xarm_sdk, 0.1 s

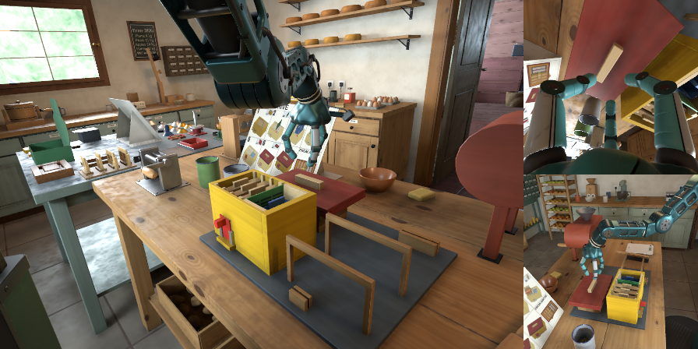R 409 492 189, -6 12 -99, -90 -43 0, 50, tips 0 -33 152, 28 16 153, -29 16 152. Base. Camera 121 -202 429, 21 91 -36, 97 -25 -6
arm.set_servo_cartesian([408.7, 491.6, 189.1, 179.8, 7.7, -64.5])
arm.set_gripper_position(285)
arm.move_thumb(0.0, -33.5, 152.3)
arm.move_index(28.4, 16.4, 152.6)
arm.move_middle(-28.5, 16.5, 152.1)
base.move(0.0, 0.0, 0.0)

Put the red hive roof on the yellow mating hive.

arm.set_servo_cartesian([411.6, 491.6, 187.6, 179.7, 7.7, -64.6])
arm.set_gripper_position(284)
arm.move_thumb(0.0, -32.9, 152.2)
arm.move_index(28.4, 16.5, 152.5)
arm.move_middle(-28.6, 16.6, 152.0)
